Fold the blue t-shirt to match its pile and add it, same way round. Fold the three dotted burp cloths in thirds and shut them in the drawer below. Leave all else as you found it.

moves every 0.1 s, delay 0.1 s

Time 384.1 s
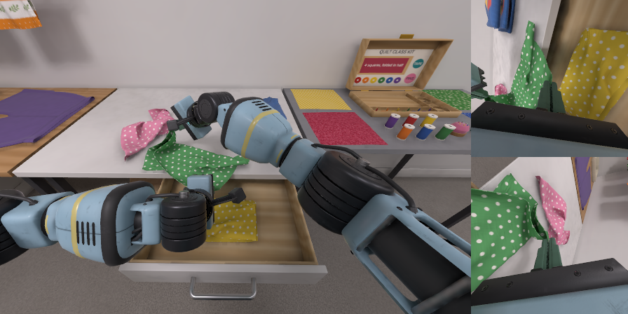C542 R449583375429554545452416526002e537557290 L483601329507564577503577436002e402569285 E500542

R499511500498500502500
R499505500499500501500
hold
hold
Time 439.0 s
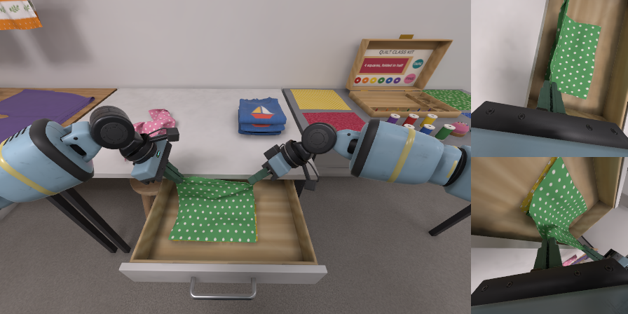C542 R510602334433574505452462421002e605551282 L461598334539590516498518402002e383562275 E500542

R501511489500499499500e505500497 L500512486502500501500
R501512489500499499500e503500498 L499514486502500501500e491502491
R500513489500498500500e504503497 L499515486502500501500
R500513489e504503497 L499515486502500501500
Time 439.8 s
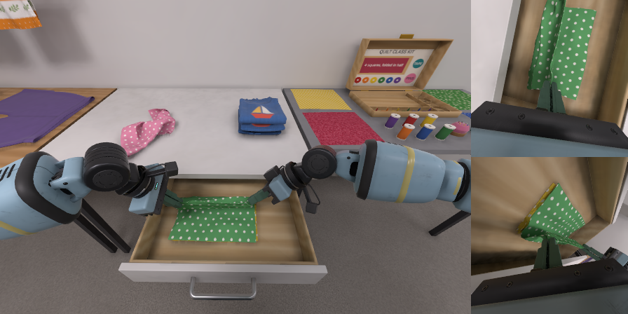C542 R510612323433575503455462419002e609552279 L460610321538590523499526403002e375567266 E500542

R500509487501498500500e501494500 L499512485
R500508487e501493500 L499511486502500501500
R500508487500499500500e501492500 L498511487502500501500
R501506489500499500500e501492500 L499509488502500501500
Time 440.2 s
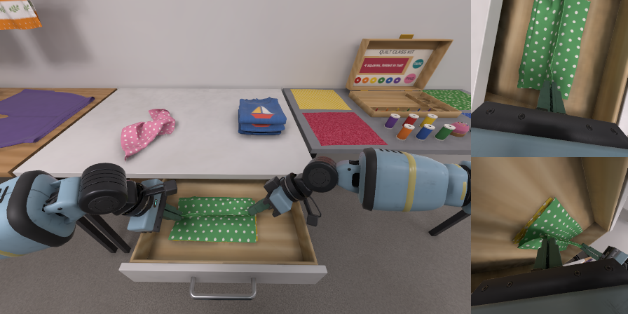C542 R510616317433574502456463418002e610549279 L460615315537589527498529404002e372569262 E500542

R501505491e501493500 L499507490
R501503494500499499500e501494500 L499505493501500501500
R500502496e499496501 L499503496
hold
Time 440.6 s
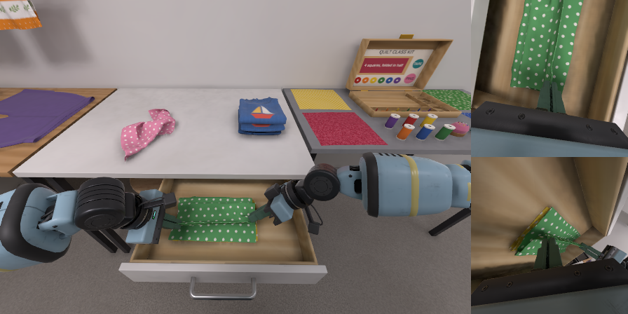C542 R510618314433574501457463417002e610547279 L460617311536589528498531405002e371569260 E500542

hold
hold
R500499499501499500500 L499500499499500500500
R500499497 L499500498498500500500
R501500495501498500500 L499500496497499500500
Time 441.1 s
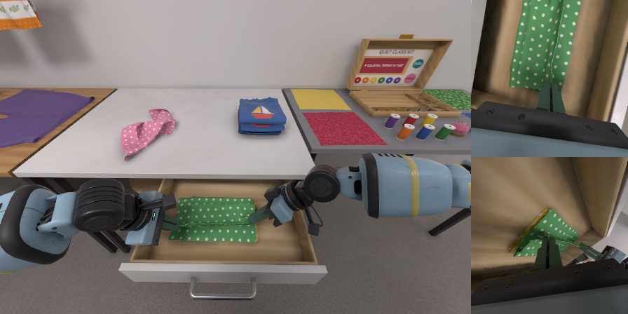C542 R510618313433574501458464417002e610547279 L460617311537589527498530404002e371569260 E500542

R501500494501497500500 L500500494496499501500
R500500493501497500500 L500501493495500501500
R500499493502497500500 L499501494495500500500
R501499495501497500500 L499500496496500500500
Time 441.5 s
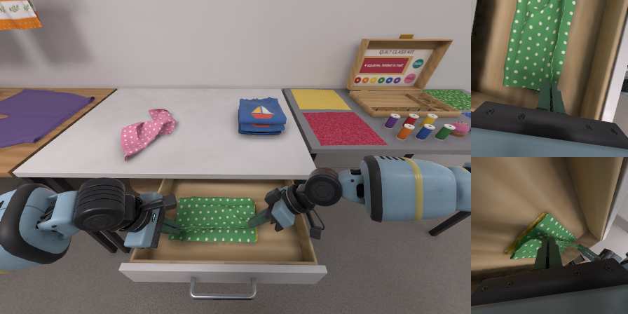C542 R510618310433574500462465414002e611547278 L460618308536591521499523403002e371569260 E500542

R501500496501498500500 L499500497
L500500498499500500500
hold
hold
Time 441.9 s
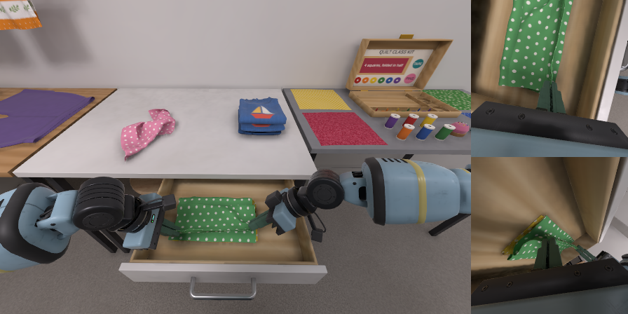C542 R510618309433574499463466413002e611548278 L460618307537591519499521402002e371569260 E500542

hold
R501498501 L499498501
R500495502 L499495502
R500492504500500499500 L499490504
R500489506 L500486506
R500486508501500499500 L500482509499501500500
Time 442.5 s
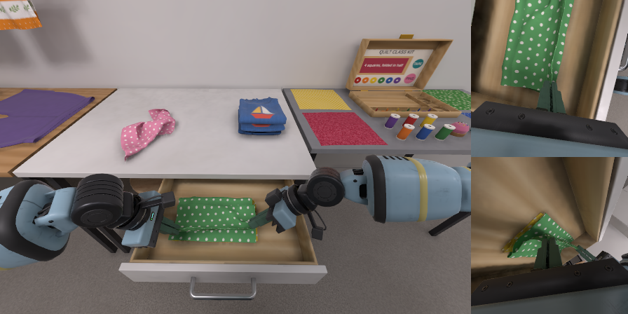C542 R510616310433574499463466413002e611547278 L460616308537591519499521402002e371568261 E500542

R501484510 L500480511
R501484512501501500500 L500480513
R500484513500502500500 L501482514499500500500
R500485515500502500500e497491502 L500482517499500499500
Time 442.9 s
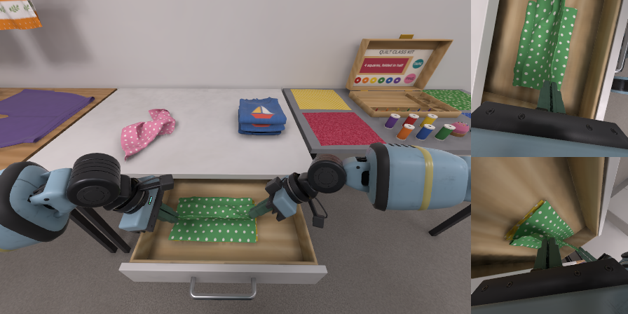C542 R510609315433575501462467413002e611543279 L460606313537591518498520402002e374565265 E500542

R501486516500502500500 L500483520499500499500
R500487517500502500500 L500485521498500499500
R500489519499502500500 L500488522
R501493520499503499500 L500492523498500500500
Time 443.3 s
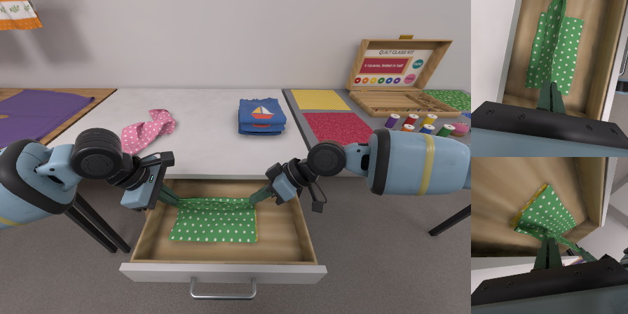C542 R510603322433574503459467415002e609541280 L461599322539591516498518402002e377563270 E500542

R501496520499504500500 L500495524498500500500
R500497521498504500500 L500497525498500499500
R500498521498503500500 L500498525
R500499520498503500500 L499499524499500499500e511496511
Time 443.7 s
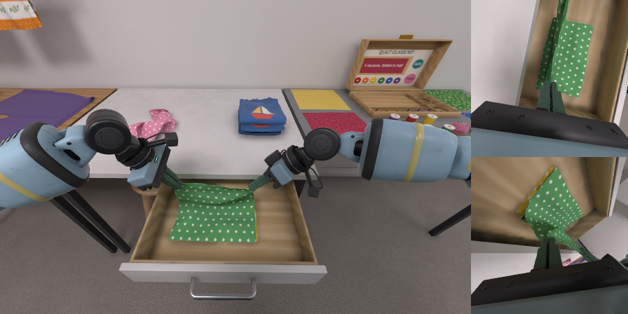C542 R510601332434575504455465418002e605542282 L461597332540591512498514401002e383563275 E500542

R501502518498504500500 L500501521
R501505514499503500500 L500506516
R501508511500502500500 L500510512
R500508507 L500510508
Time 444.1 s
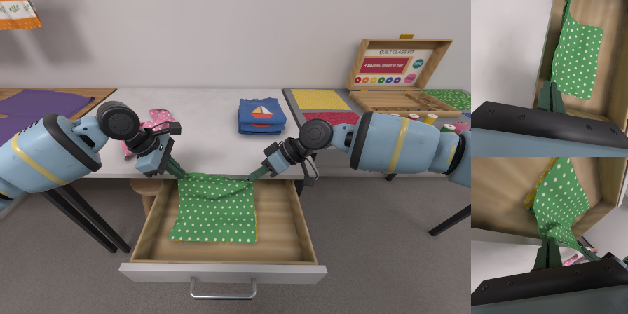C542 R510602339433574505452463421002e602545284 L461599341541591512498514401002e387562279 E500542

R500506503500501500500 L499506504
L499502500
R501501498 L500501496
R501500494e503496499 L500500492
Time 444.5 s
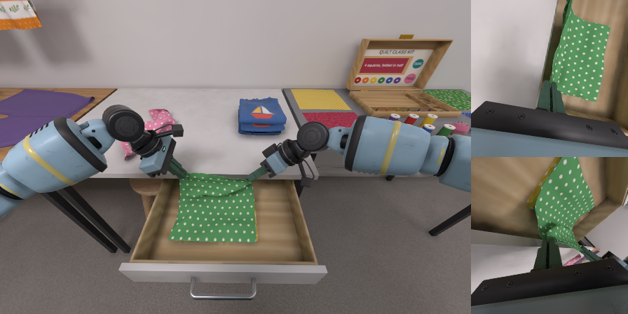C542 R510604340433574506451463421002e602546284 L461601342540591512498514401002e387563278 E500542

R500500491500499500500e504494498 L500500488501500501500
R500501489500498500500 L499500484502500502500
R500502487500498499500 L499501482503500501500
R500504486501498499500 L499504482503500501500
